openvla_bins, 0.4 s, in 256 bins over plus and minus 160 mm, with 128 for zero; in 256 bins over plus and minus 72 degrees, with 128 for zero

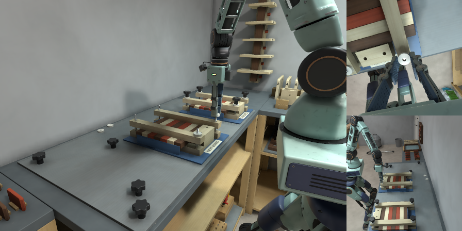R 177 -21 886, 0 95 32, 54 -28 80, 28. Base. Camera 401, 0 -95 -32

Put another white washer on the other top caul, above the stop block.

128 129 128 128 128 128 0 128 128 128
